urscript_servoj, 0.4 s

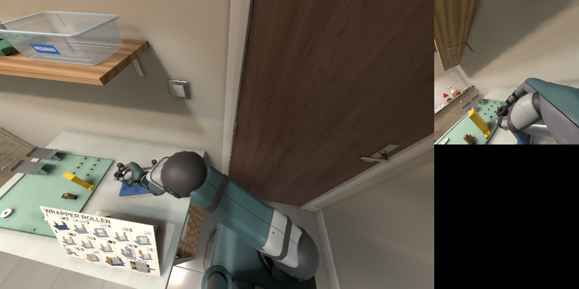R joints -76 54 99 -51 81, 201 706 173, -39 88 -26, 91 40 0, 10, tips 15 29 125, 15 63 126, 7 46 63. Torso joints 660. Base. Camera 12 189 803, 59 13 -80, 21 -98 0
servoj([-1.3239, 0.9371, 1.7354, -0.8880, 1.4087])
rq_move(229)
set_thumb([0.015, 0.029, 0.125])
set_index([0.015, 0.063, 0.126])
set_middle([0.007, 0.046, 0.063])
set_torso([0.660])
set_base([0.000, 0.000, 0.0000])

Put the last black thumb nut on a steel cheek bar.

servoj([-1.3232, 0.9667, 1.6579, -0.8397, 1.4083])
rq_move(255)
set_thumb([0.016, 0.040, 0.122])
set_index([0.017, 0.052, 0.123])
set_base([0.000, 0.000, 0.0004])
